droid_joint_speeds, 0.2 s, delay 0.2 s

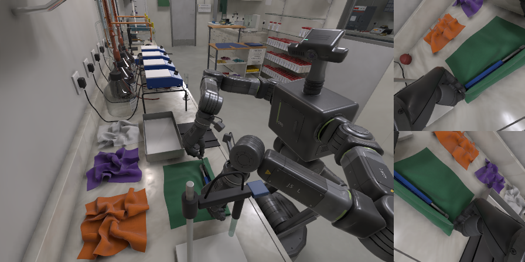R joints 107 11 -87 84 -99 89 -111, 511 35 43, -31 -3 -95, 95 7 -31, 0, tips 14 38 125, 21 47 124, 4 49 125, -12 47 122, -28 49 110. L joints 103 55 -81 100 83 -88 42, 510 263 43, -31 2 -95, -95 6 31, 0, tips 15 -38 125, 22 -49 125, 3 -48 125, -13 -47 122, -28 -49 110. Torso joints 208. Base. Camera 675 561 547, -23 -79 -57, -96 26 2

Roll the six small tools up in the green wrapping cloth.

[-0.04, -0.07, -0.02, -0.21, 0.04, 0.01, -0.14, 1.00, 0.000, 0.000, 0.000, 0.000, 0.000, 0.000, 0.000, 0.000, 0.000, 0.000, 0.000, 0.000, 0.000, 0.000, 0.000, -0.04, -0.09, -0.02, -0.17, 0.01, 0.00, -0.08, 1.00, 0.000, 0.000, 0.000, 0.000, 0.000, 0.000, 0.000, 0.000, 0.000, 0.000, 0.000, 0.000, 0.000, 0.000, 0.000, 0.000, 0.000, 0.000, 0.00]
